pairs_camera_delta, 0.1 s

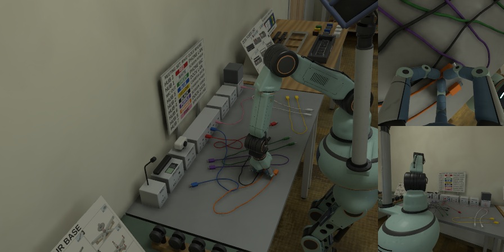R 340 202 1769, 28 54 80, 95 -24 -17, 9, tips 0 -11 131, 12 7 129, -12 8 131. Base. Camera 1977, -9 -83 -55

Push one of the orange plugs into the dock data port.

position x=+0 y=-4 z=-3 rotation rx=-0.2 ry=+0.0 rz=+0.0 grip=-9 thumb thumb_x=+0 thumb_y=+8 thumb_z=-5 index index_x=-9 index_y=-5 index_z=-5 middle middle_x=+12 middle_y=-8 middle_z=-9 | base forward=+0 left=+0 turn_left=+0.0
